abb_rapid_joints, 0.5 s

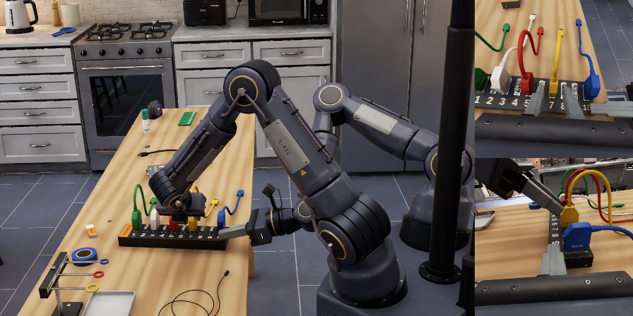R joints -12 76 30 114 5 -70 130, 464 172 43, 78 56 -27, 59 -81 0, 0. L joints -10 37 -39 101 70 53 53, 540 215 88, 42 -59 -68, -81 -58 0, 30. Torso joints 477. Base. Camera -547 1116 803, 66 -65 -37, -72 -70 -4
T_ROB_R: MoveAbsJ [-11.6,76.2,30.3,114.0,5.4,-70.4,129.9], vmax, fine, tool0;
T_ROB_R: g_MoveTo 0.0;
T_ROB_L: MoveAbsJ [-9.9,37.4,-38.9,101.4,70.2,52.9,53.2], vmax, fine, tool0;
T_ROB_L: g_MoveTo 30.2;
Set_torso [477.3];
Set_base [0.0,0.0,0.0];

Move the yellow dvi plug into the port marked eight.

T_ROB_R: MoveAbsJ [-11.6,76.4,30.0,113.8,6.9,-69.0,129.5], vmax, fine, tool0;
T_ROB_L: MoveAbsJ [-10.3,43.2,-36.6,99.5,75.9,49.8,50.4], vmax, fine, tool0;
Set_torso [476.3];
Set_base [-0.1,0.1,0.0];
